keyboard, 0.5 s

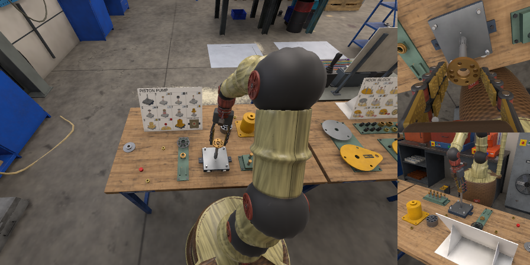R 106 683 471, -7 96 -27, 97 0 -23, 57. Base. Camera 1734, 0 79 61, 100 0 0

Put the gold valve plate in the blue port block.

> f36 s1 x10
